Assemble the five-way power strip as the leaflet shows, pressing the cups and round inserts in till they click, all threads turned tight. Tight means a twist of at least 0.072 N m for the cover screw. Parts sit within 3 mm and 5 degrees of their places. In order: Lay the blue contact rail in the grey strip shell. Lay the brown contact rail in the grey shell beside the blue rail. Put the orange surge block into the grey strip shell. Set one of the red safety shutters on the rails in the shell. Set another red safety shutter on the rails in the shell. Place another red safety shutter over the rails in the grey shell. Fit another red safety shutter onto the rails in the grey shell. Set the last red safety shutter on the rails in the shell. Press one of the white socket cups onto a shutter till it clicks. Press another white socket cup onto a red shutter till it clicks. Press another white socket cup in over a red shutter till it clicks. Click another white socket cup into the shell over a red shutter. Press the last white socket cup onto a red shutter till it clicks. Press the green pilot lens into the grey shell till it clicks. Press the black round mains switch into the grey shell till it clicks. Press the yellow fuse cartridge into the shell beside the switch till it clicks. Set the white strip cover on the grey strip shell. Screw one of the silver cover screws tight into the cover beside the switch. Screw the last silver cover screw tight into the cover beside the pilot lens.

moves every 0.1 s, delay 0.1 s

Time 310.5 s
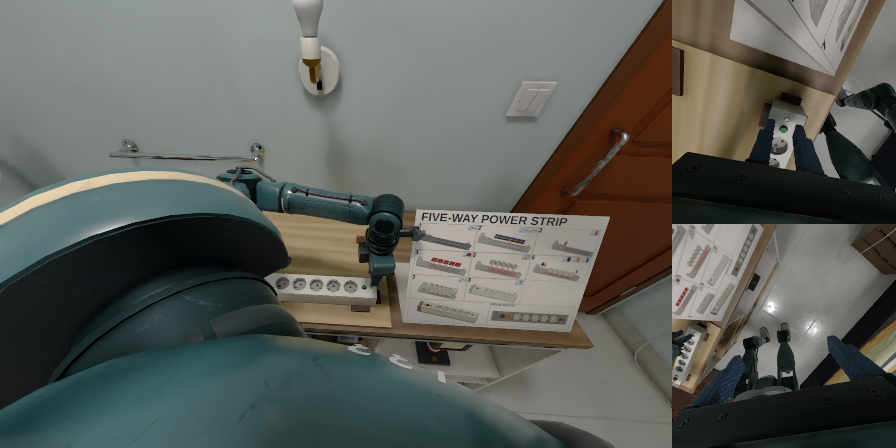C545 R594544248500600499568499427110e609501176 L523620328501600500501500400034e448566344 E547545

L489465512500504501500
L491474510500503501500
L494485506500503500500
L498494503
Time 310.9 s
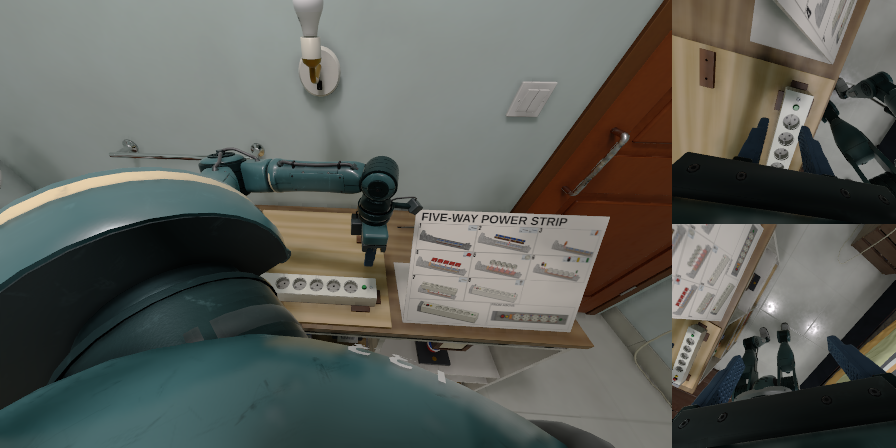C545 R594544248500600499568499427110e609501176 L519607332500600500496500400040e445561345 E547545

hold
hold
hold
hold
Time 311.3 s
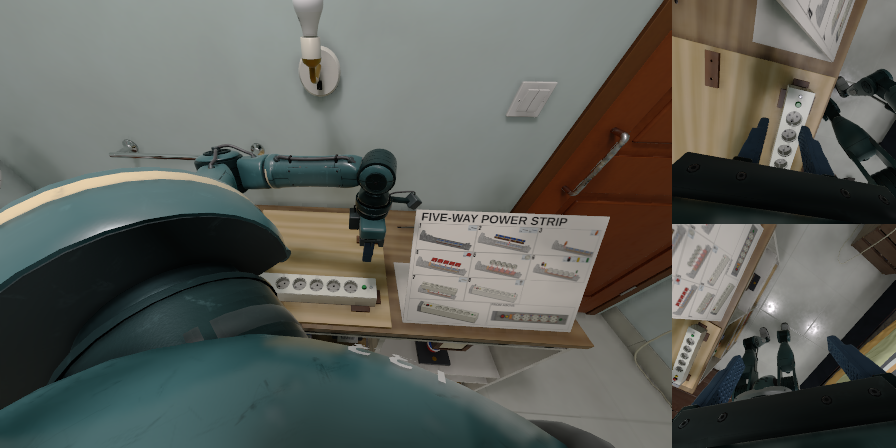C545 R594544248500600499568499427110e609501176 L518606333500600500494500400040e444560345 E547545

hold
hold
hold
hold
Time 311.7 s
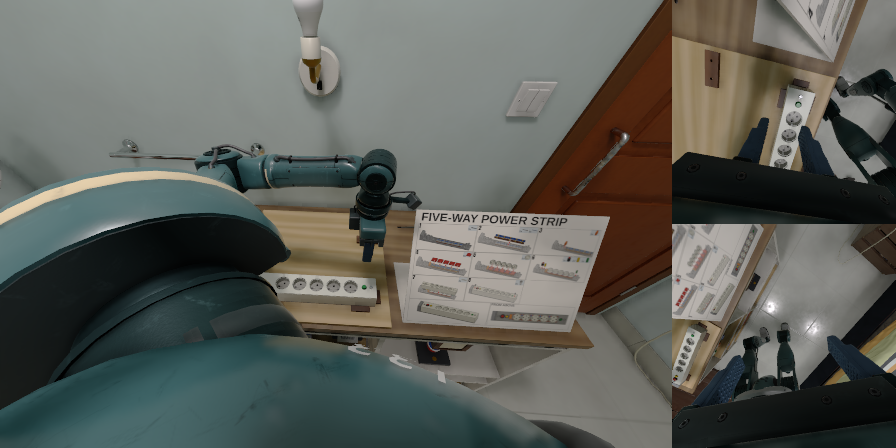C545 R594544248500600499568499427110e609501176 L518606333500600500494500400040e444560345 E547545

hold
hold
hold
hold
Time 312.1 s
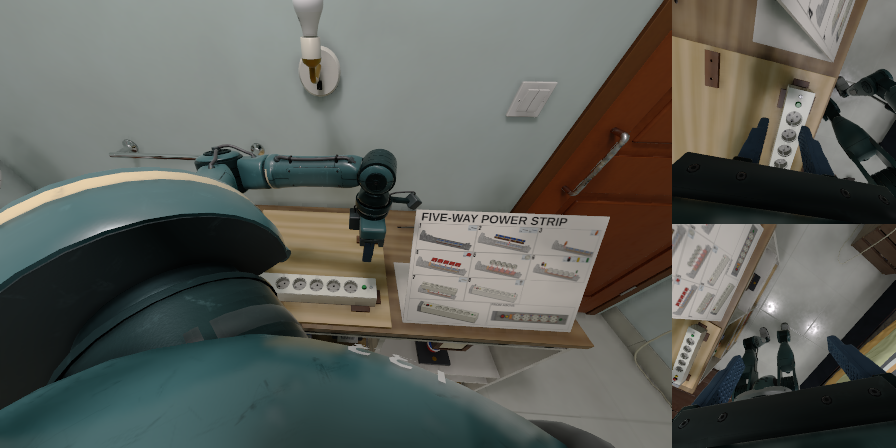C545 R594544248500600499568499427110e609501176 L519606333500600500494500400040e444560345 E547545

done
